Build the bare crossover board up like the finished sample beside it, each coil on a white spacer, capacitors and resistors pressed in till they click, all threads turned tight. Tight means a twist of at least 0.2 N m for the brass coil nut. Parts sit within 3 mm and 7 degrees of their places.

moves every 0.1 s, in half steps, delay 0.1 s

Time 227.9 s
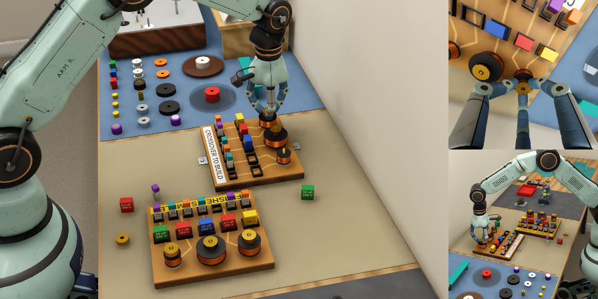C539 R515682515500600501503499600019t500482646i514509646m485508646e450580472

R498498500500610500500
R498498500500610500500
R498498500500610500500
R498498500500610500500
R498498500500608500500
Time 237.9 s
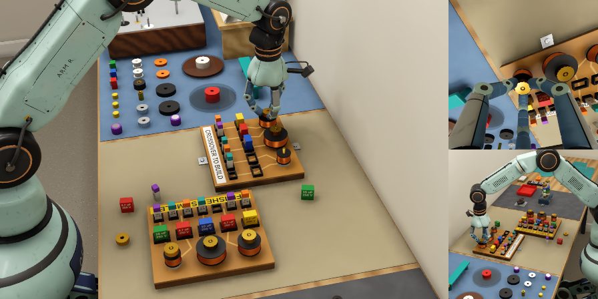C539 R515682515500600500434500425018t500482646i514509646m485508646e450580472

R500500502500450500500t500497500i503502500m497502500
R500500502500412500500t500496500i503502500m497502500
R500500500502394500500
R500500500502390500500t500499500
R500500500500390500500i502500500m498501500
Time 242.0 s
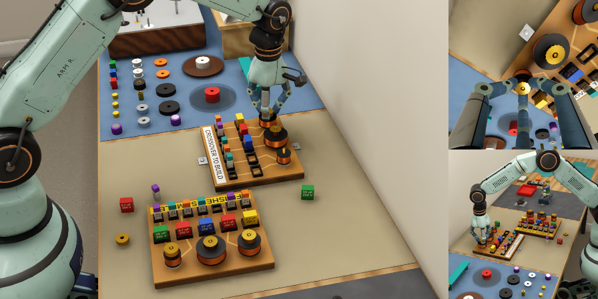C539 R515683515500600500405500468019t500482646i515509646m485508646e450580472

R498500500500546500500
R498498500500586500500
R500498500500606500500t500520489i475487484m522486485
R500498500500610500500t500522487i473486481m525484482
R500498500500608500500t500525486i470484478m527483479
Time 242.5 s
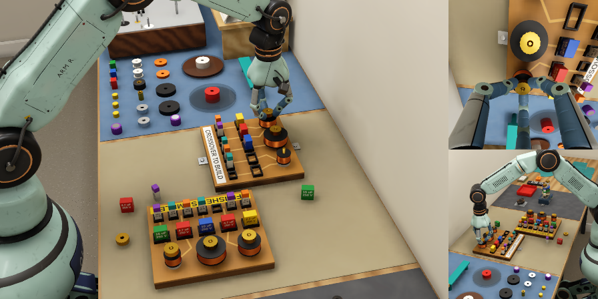C539 R515683515500600500405500531018t500482646i515508646m486509646e450580472

R498498500498610500500t500525485i469483477m529482477
R498498500498610500500
R500498500500610500500
R500498500500610500500
R500498500500610500500i469486478
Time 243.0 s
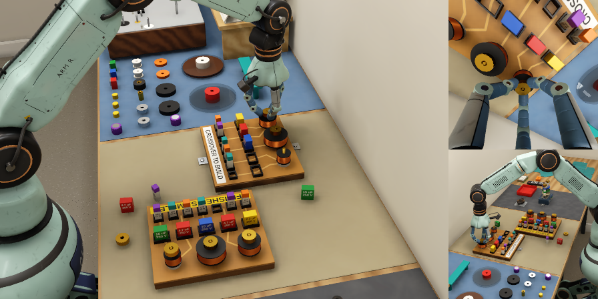C539 R515683515500600501477500597017t500483646i515506646m486509646e450580472

R498498500500610500500
R498498500500612500500
R498498500498610500500
R498498500498608500500t500524486i468487478m529480477
R500498500500610500500
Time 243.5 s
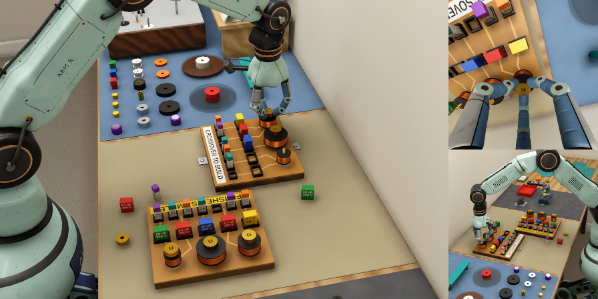C539 R515683515501600500572500569017t500484645i515506646m485510646e450580472

R500498500500608500500
R498498498500610500500
R498498498500610500500i468488478
R498498498500610500500
R498498498500608500500
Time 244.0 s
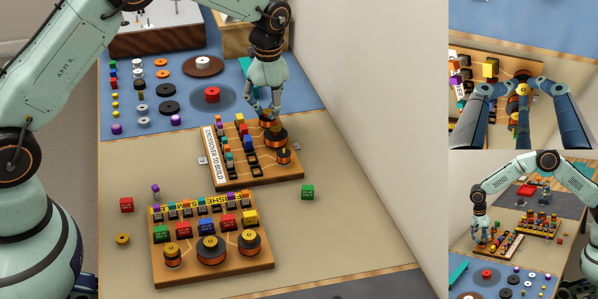C539 R515683515501600500594500465017t500484645i515507646m485509646e450580472

R498498498500610500500
R498498498500610502500i467488478m529479477
R498498498500610502500
R496498497498610500500
R496498499498608500500
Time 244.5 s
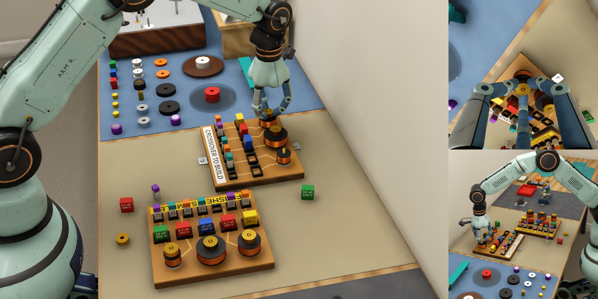C539 R515683515500600501528500404017t500483645i515507646m485509646e451580472

R496498499500610500500i467489478m530480476
R496498499500610500500
R496498499500602500500
R496498499500564500500
R496496499500522500500
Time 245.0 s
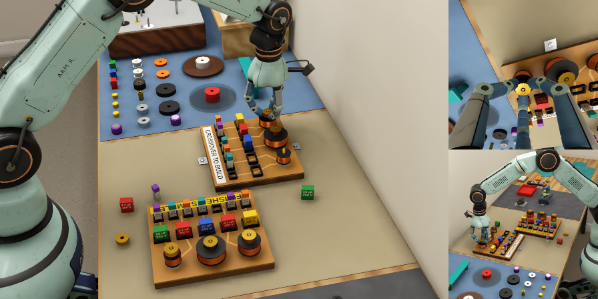C539 R515683515500600500437501422017t500483645i514508646m485508646e451580472

hold
R496498501
R498500500500500500500
hold
R498498500
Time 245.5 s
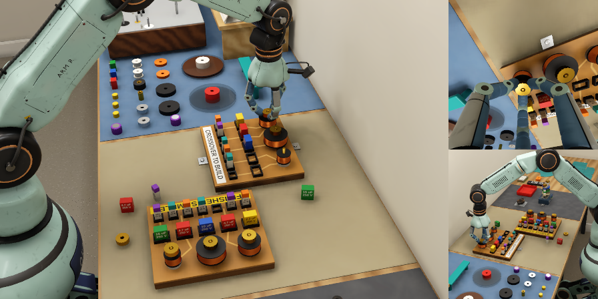C539 R515683515501600500433501426017t500483645i513508646m484508646e451580472

hold
Rt500520489i474488483m527483480
R496498501500496500500t500509496i488495494m513493493
R496498501500488500500t500499500i501500500m500501500
R495498503500454500500t500498500i502501500m498502500
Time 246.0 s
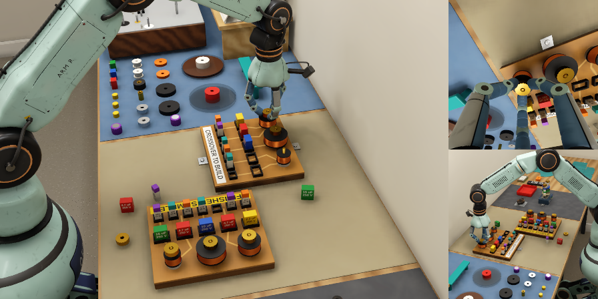C539 R515683515501600500435501424019t500482646i514509646m483508646e451580472

R496500501500416500500t500496500i503502500m497502500
R498500502500396500500t500498499
R500500500502392500500
R500500500502392500500i501500499
R500500500500390500500
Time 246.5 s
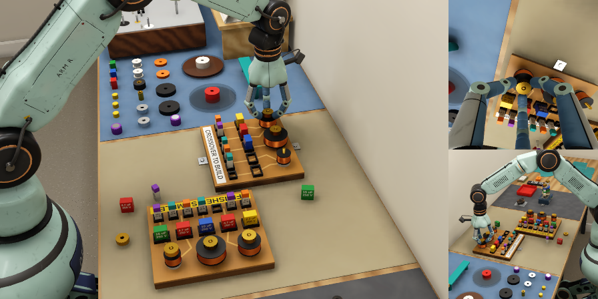C539 R515683515501600501511501401027t500478645i518512646m480510646e450580472

R500500500500390500500
R500500500500390500500
R500500500500392500500
R500500500500392500500i499500500
R500500500500392500500t500499501i501501501m500501500
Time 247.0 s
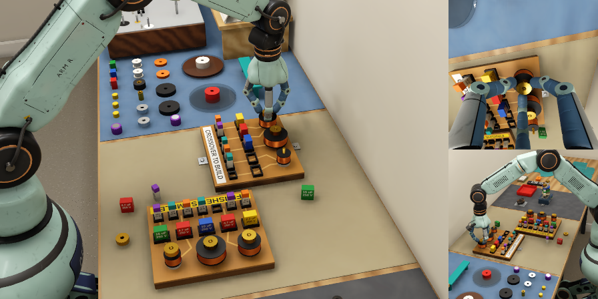C539 R515683515501600501591500458027t500478645i518511645m480510647e450580472

R500500500500392500500i502501501
R500500500500392500500t500498501m500502500
R500500500500394500500
R500500500500390500500i501500500
R500500500500392502500
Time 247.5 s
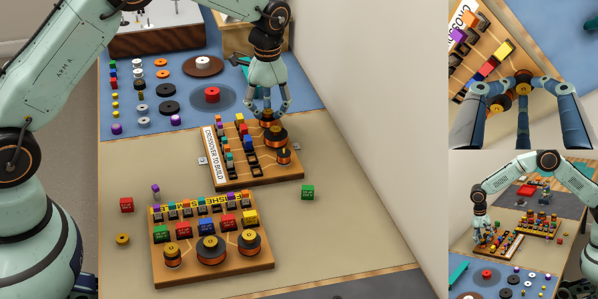C539 R515683515501600501583499556030t500477646i520512646m480512647e450580472

R500500500500392502500
R500500500500390500500
R500500500500392500500
R500500500500390500500
R500502500502390500500
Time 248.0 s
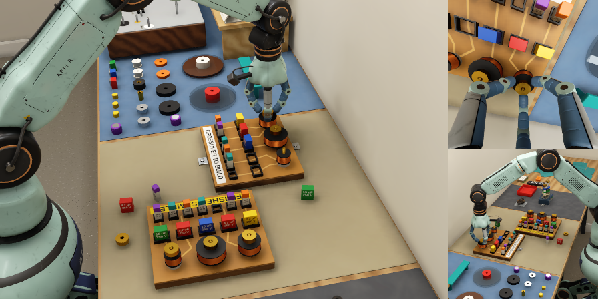C539 R515682515500600500496500600031t500476646i520512646m480512647e450580472

R500500500502392500500
R500500500500394500500
R500500500500392500500
R500500500500392500500
R500500500500390500500
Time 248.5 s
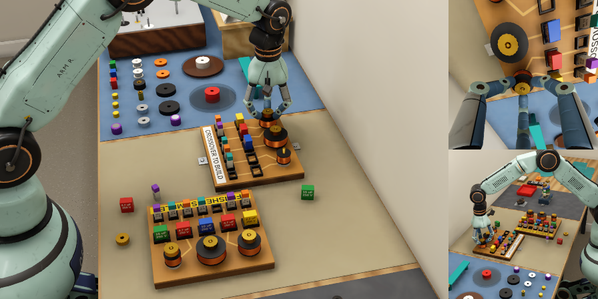C539 R515683515500600500408500539031t500476646i520512646m480512647e450580472

R500500500502390500500
R500500500502396500500
R500500500500428498500
R500500500500470498500
R500500500500494500500
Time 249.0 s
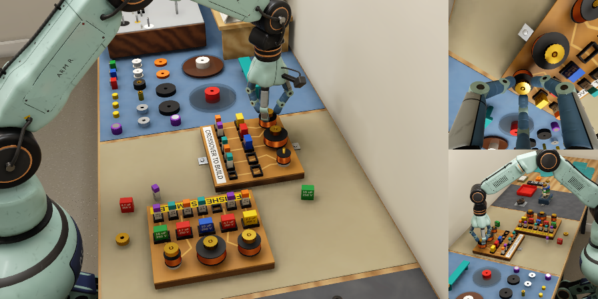C539 R515683515501600500405501468031t500476646i520512646m480512647e450580472

hold
Rt500503500i498498500m503498500
Rt500505500i492495500m504497500
Rt500505500i496498500m504497500
Rt500502500i496498500m504497500
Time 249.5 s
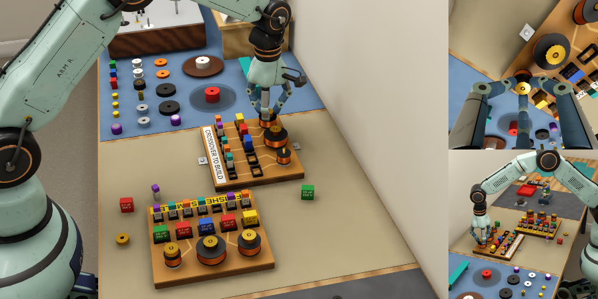C539 R515683515500600500405500467024t500479647i517509647m482510647e450580472

Rt500499500i501500500m505498500
Rt500508496i490494495m509495495
Rt500518491i479488487m520489487
Rt500520490i476486485m522487485
R500498500500502500500m521488486
R500498500500532500500
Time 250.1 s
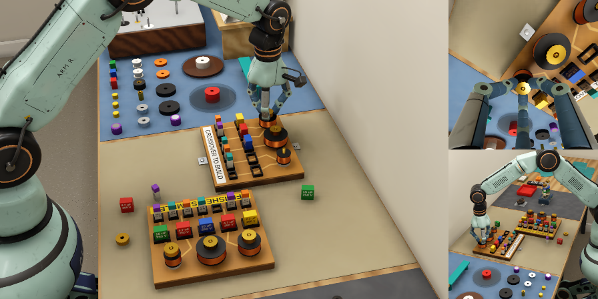C539 R515683515500600500405500468018t500482646i515509646m485508646e450580472

R500498500500572500500t500519491i477486485m522489486
R500498498500592500500t500519490i476486484m523488485
R500498498500596500500t500522488i473484481m526487482
R498498498500596500500t500524487i471483478m528485479
R498498498500598500500t500525486i470482477m530484478
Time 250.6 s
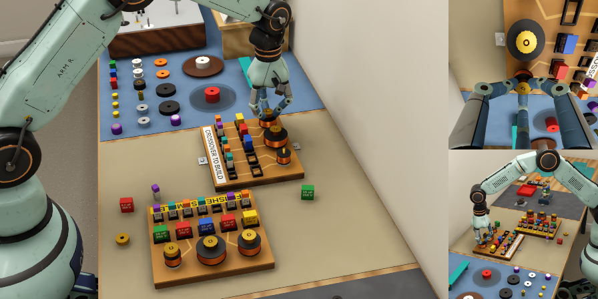C539 R515683515500600501407500537018t500482646i515509646m485508646e450580472

R498498500498600500500
R498498500498598502500t500524486
R498498500500596502500i470481476
R498498500500598500500
R496498499500596500500
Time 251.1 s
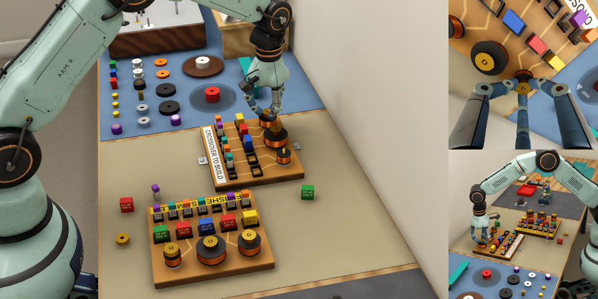C539 R515683515500600500474500597018t500483646i514509646m485507646e451581472

R496498499500596500500
R496498499500584500500m531486477
R496498499500564500500
R498498500500554500500
R498498502500552500500
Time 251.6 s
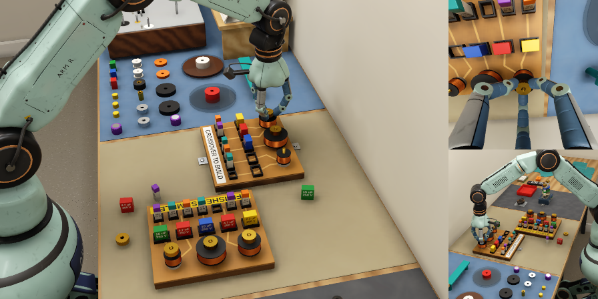C539 R515683515501600501547499588018t500483646i515509646m486508646e450580472

R496498501500554500500
R496498501500552502500
R498498502500552502500
R498498502500552500500
R496498501500552500500
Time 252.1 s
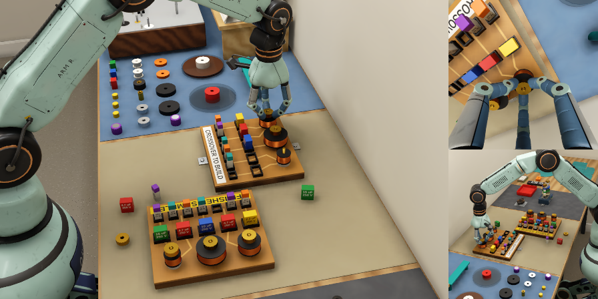C539 R515683515500600500583500555018t500483646i515508646m486509646e451580472

R498498502500552500500
R498498502500554500500
R498496502500552500500m527482478
R498498502500540500500t500520489i469487479m524481481
R498498500500526500500t500522487i466488476m526477477
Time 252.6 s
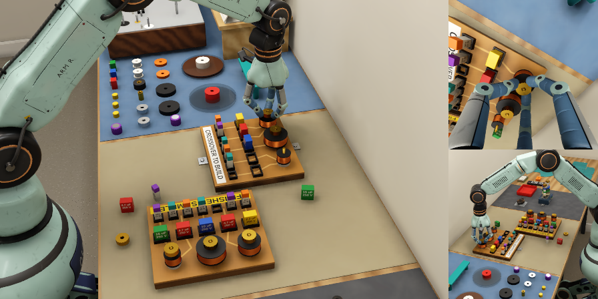C539 R515683515500600501599500511017t500484645i517504645m489513645e450580472

R498496500500518500500t501521488i467491478m524476479
R500496500500518500500t501521488m523475479
R500496500500518500500t501522488i465492477m524474478
R498496500500518500500t501522487i465493477m524473477
R498498498500516500500t501522487i465494477
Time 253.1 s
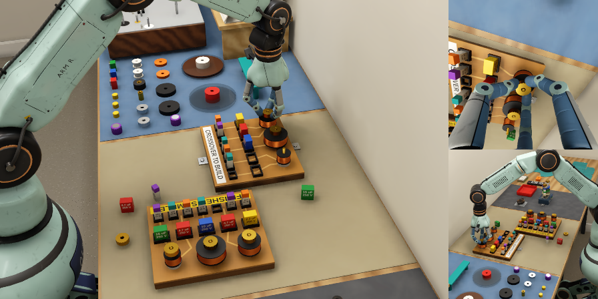C539 R515683515500600501600500490017t500484645i516503645m489514645e450580472

R498498498500516500500t501522487m523472477
R498496498500518500500t501522487i464495477m522471477
R498496498500518500500
R500500500500494500500t501522488i463496477m522470477
hold
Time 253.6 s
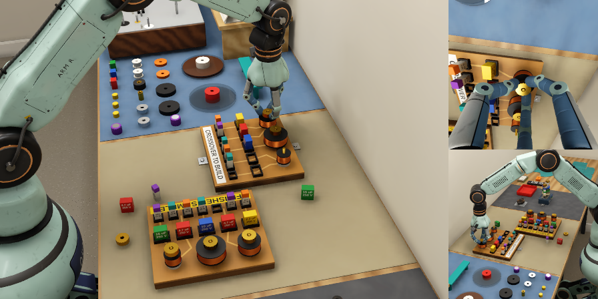C539 R515683515500600501598500479017t500484645i516503645m488513645e450580472

Rt501522487i464497476m523470476
R498500498
hold
R498500498500504500500t501522488i464497477m524469476
R498500498500514500500t501522488i464498477m523469476
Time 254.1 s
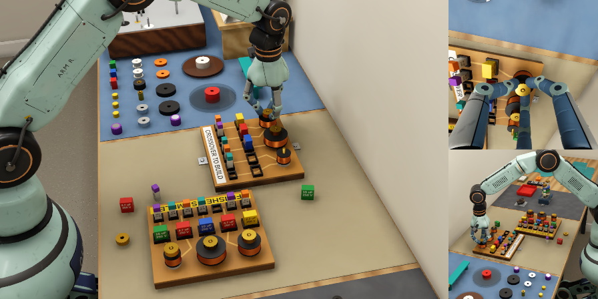C539 R515683516500600501599500484017t500484645i514505645m486512646e451580473

R498500498500522500500t501522487m523469475
R498500498500524500500t501522487
R500500500500494500500t501522488i464499477m524469475
Rt501522488m524468475
Rt501522488i464499477
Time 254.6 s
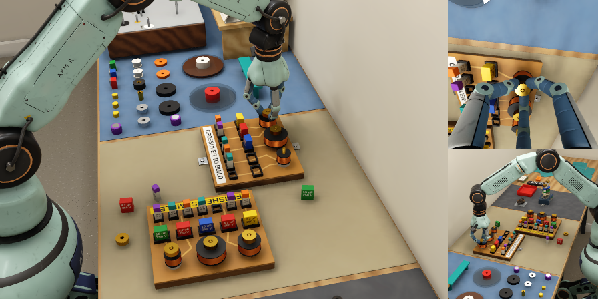C539 R515683516501600501598499479017t500484645i513506645m484510646e451581473

R498500498t501522487m527471474
Rt501522488i466497478m528473475
Rt501516492i475492485m523481484
Rt500505498i492499497m507494497
Rt500498500i501500500m500501500
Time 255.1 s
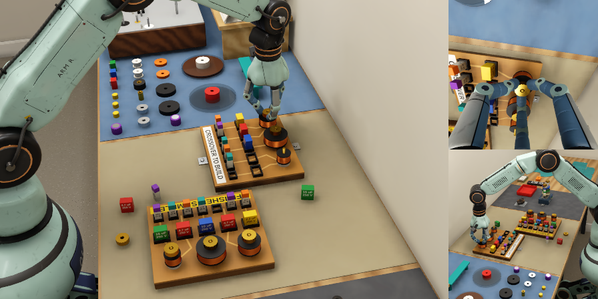C539 R515683516501600501598499479018t500484645i512508645m481507646e450581473

Rt500497500i502502500m498501500
Rt500497500i502502500m497501500
Ri501502499
hold
Rm498500500
R500500500m497500500
R500494500
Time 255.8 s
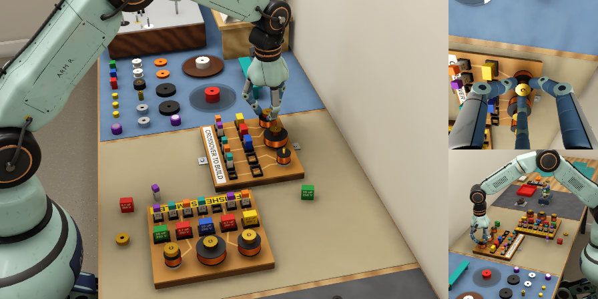C539 R515683516501600501598500478026t500480646i516510645m479509646e450580473

R500484500
R500472500m501500500
R502464500i501501500
R502462500t500498500i503501501m502501500
R502468500500500502500m502502500
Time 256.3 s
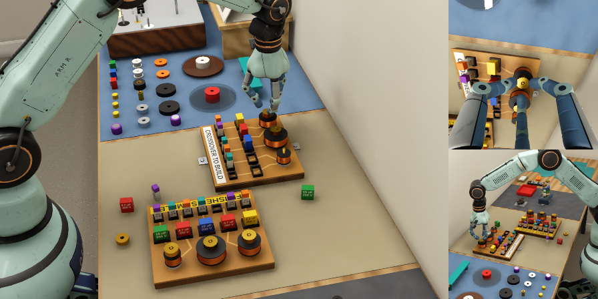C539 R515676516501600501598499478027t500480646i517511645m478509646e449579472

R504482503t500498500i503501501
R506492503t500499501
R506498503t500499501
hold
hold
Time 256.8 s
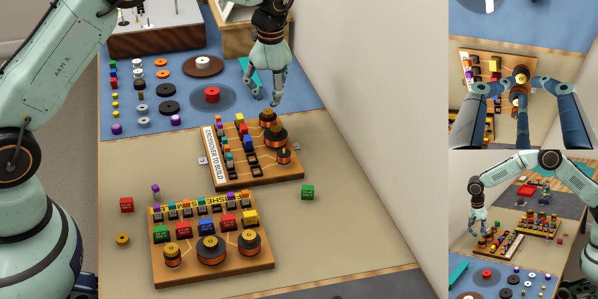C539 R516673516500600501598500478030t500477647i520512646m479511646e449578471

hold
B495500500
B482501500
B467502500
B455502500
B450502500
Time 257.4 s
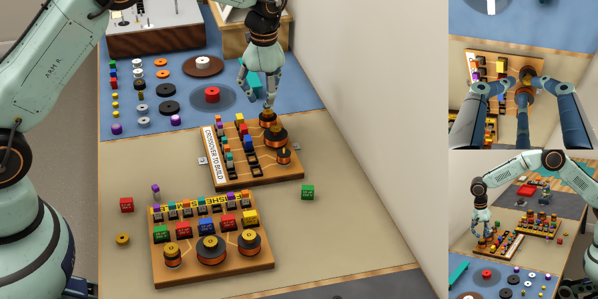C539 R510673515499600500598501478030t500477647i520512646m479511646e442578470

B454502500
B465501500
B482500500
hold
hold
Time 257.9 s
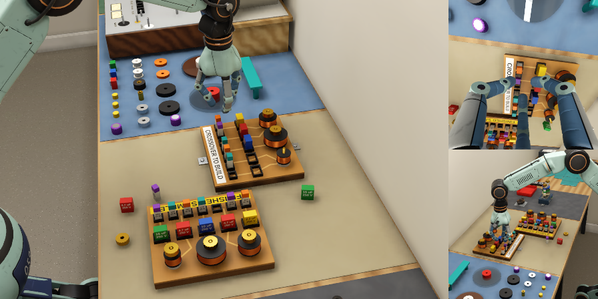C539 R488672511500600501598500478030t500477647i520512646m479511646e421578467

hold
hold
hold
R500500500
hold
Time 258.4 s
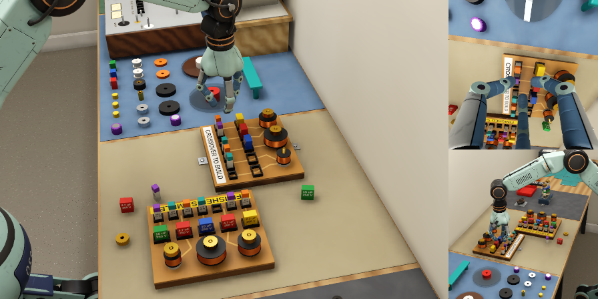C539 R489673511500600501598500478030t500477647i520512646m479511646e422578467

hold
R491500492t500502500i500499500m501500500
R483500483t500506498i494496498m507497498
R471498468500498500500t500501500i500499500m501500500
R460498454500496500500
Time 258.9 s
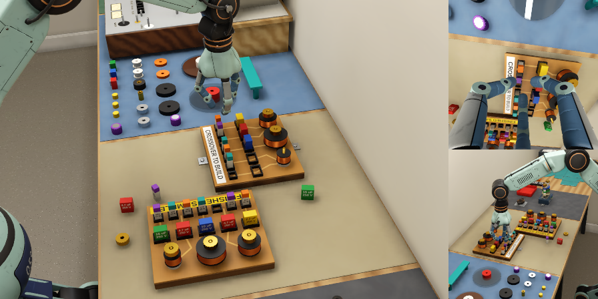C539 R487673510500600501598500478027t500479646i519511646m481511646e420577466

R446500441500492500500i502501501m498501501
R435500431500488500500
R429498424500486500500
R427498421500486502500
R427500421498486502500
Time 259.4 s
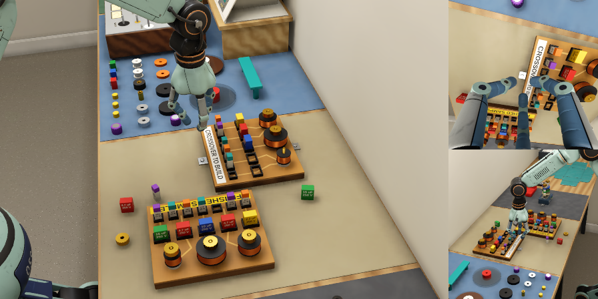C539 R472673493501600501599500487028t500479647i519511646m481511647e408564455

R427500423498486502500
R429502424500486502500
R431506424500486502500
R431508424498488500500
R432512426498488500500
